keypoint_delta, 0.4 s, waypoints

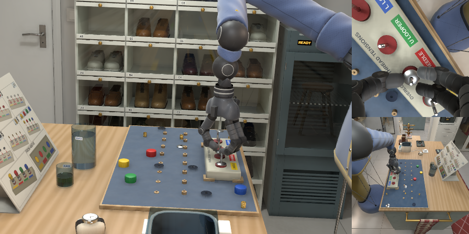R 159 549 1481, 1 100 1, 75 0 -67, 19, tips 0 -22 159, 15 20 160, -15 20 160. Camera 610, 1 29 96, 100 -4 0

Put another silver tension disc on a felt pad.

R500511500503500498496500504t500501500i500499500m500499500
